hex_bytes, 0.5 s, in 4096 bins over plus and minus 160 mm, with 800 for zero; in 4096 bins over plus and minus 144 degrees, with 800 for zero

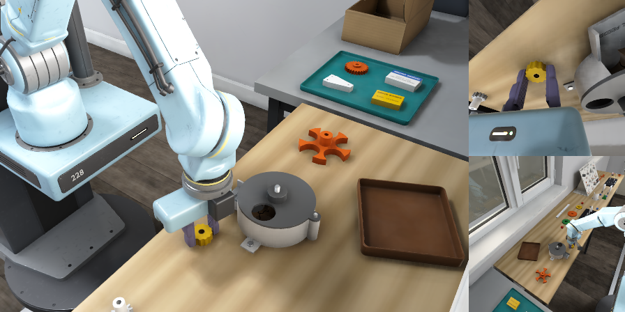R -38 503 440, 0 100 0, 81 0 59, 30. Camera 518, 0 64 77, 100 0 0

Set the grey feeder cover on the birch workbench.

7FE8047FD8008008005F7
